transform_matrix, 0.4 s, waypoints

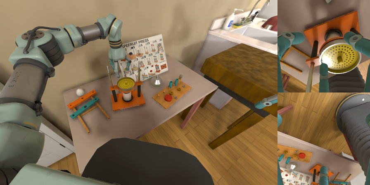R 334 -371 339, 0 0 -100, -64 77 0, 142, tips 0 -82 147, 71 41 147, -71 41 147. L 614 232 205, 1 0 -100, 59 -81 1, 76, tips 0 46 147, 39 -23 146, -40 -23 146. Base. Camera 104 14 599, 67 14 -73, 20 -98 0
right matrix: -0.766 -0.642 -0.001 0.334 -0.642 0.766 0.000 -0.371 0.000 0.001 -1.000 0.339; gripper: 0.142; thumb: 0.000 -0.082 0.147; index: 0.071 0.041 0.147; middle: -0.071 0.041 0.147
left matrix: 0.807 0.591 0.012 0.614 0.591 -0.807 -0.005 0.232 0.007 0.011 -1.000 0.205; gripper: 0.076; thumb: 0.000 0.046 0.147; index: 0.039 -0.023 0.146; middle: -0.040 -0.023 0.146
base: 0.000 0.000 0.000

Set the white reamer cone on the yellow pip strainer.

right matrix: -0.766 -0.642 -0.001 0.333 -0.642 0.766 0.000 -0.370 0.001 0.001 -1.000 0.340
left matrix: 0.993 0.119 0.012 0.603 0.119 -0.993 -0.004 0.396 0.011 0.005 -1.000 0.157; gripper: 0.078; thumb: 0.000 0.047 0.147; index: 0.040 -0.023 0.146; middle: -0.041 -0.023 0.146
